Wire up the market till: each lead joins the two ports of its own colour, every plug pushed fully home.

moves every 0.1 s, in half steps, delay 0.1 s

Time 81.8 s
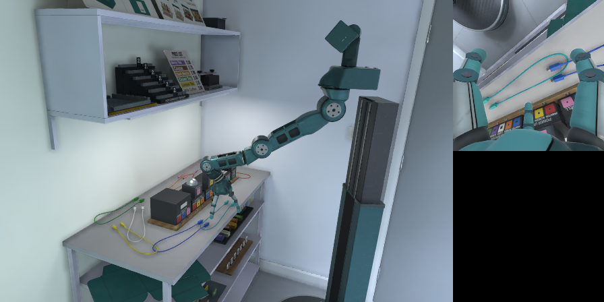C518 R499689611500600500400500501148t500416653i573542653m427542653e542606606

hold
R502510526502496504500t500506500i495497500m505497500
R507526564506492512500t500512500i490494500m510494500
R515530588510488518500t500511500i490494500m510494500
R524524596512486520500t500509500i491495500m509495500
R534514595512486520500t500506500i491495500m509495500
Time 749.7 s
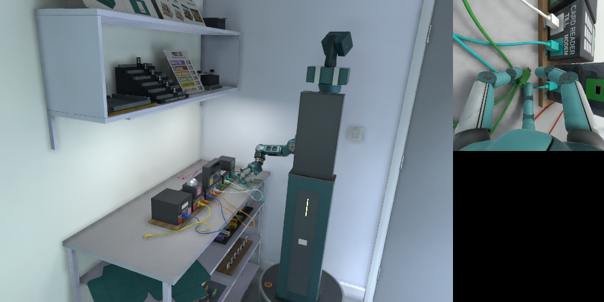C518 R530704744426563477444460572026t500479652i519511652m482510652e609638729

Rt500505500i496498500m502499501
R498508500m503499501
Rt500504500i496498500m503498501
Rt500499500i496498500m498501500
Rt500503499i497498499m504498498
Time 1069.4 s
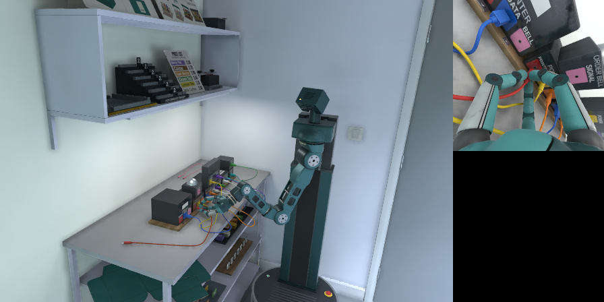C518 R474700632410534528511455589006t500488651i509505651m489506651e579711643

R492502502
R494504502
R494500500
R494496498t500516491i482489487m520489487
R494494502t500518490i479488485m522487485
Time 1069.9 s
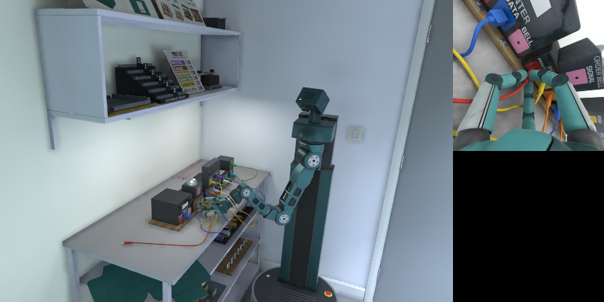C518 R473700632410533529512455588006t500488651i508505651m489506651e578711643

R496494506t500520488i477487482m525486482
R496498508t500521487i476486481m526485481
R496502508
R494506506
R492508502
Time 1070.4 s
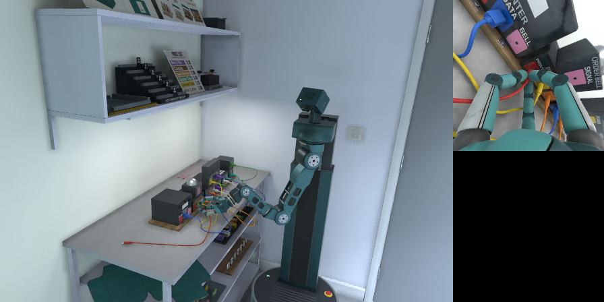C518 R473699633410533529511455588005t500489651i508505650m489506651e578711643

R492504502
R492500502
hold
hold
hold
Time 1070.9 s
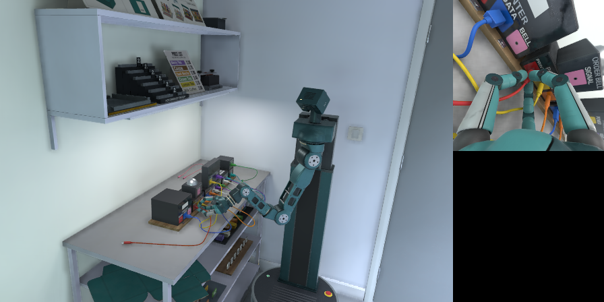C518 R472699632410533529512455588005t500489651i508505650m489506651e578711643

R490502504t500522486i475485479m527484479
R486502506500498500500i474485479
Rm528484479
hold
R490502504
hold
Rt500526483i470483474m531482474
R486502506t500529480i467481469m535480469
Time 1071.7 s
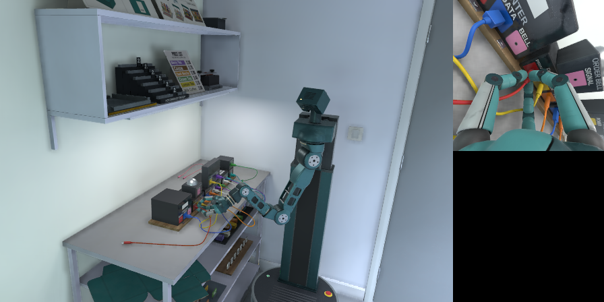C518 R472699633410533528511455588005t500489651i508505650m489506650e578711643

R484502508t500530479i466481467m535480468
hold
hold
R482504512
R480504514
